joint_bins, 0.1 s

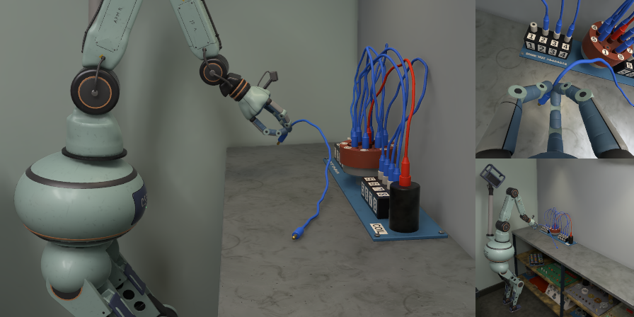R joints -11 11 142 16 -29 97, 462 61 131, 74 2 -67, -16 -97 -20, 0, tips 0 -13 146, 4 3 146, -5 4 142. Torso joints 276. Base. Camera 331 -1387 432, 0 97 -25, 100 -1 -5

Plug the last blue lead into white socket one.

121 137 121 133 109 118 76 128 128 128 128 128 128 128 128 128 128 128 128 128
